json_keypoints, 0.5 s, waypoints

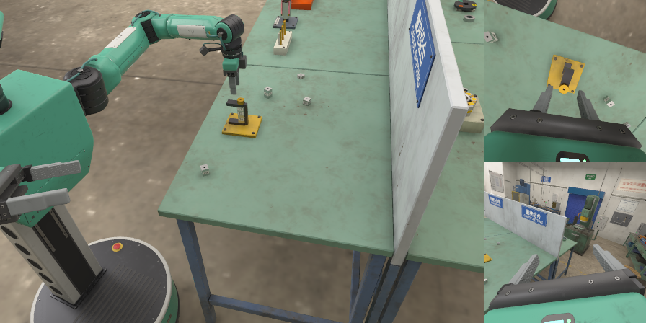R 500 -172 506, 76 65 -7, 62 -68 38, 110. L 382 601 178, 1 0 -100, -28 96 -1, 50. Base. Camera 935 -409 916, -35 63 -69, 90 43 -6
{"right": {"points": [409.3, -249.7, 514.6, 459.5, -127.3, 481.1, 540.5, -215.9, 530.9]}, "left": {"points": [380.4, 601.2, 298.2, 371.6, 634.2, 178.0, 391.5, 567.1, 178.4]}, "base": [0.0, 0.0, 0.000]}

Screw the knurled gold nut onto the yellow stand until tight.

{"right": {"points": [409.0, -249.6, 514.5, 459.3, -127.2, 481.1, 540.2, -215.9, 530.9]}, "left": {"points": [353.3, 595.6, 328.8, 343.9, 629.2, 208.8, 363.8, 562.1, 208.9]}, "base": [-0.1, 0.0, 0.000]}
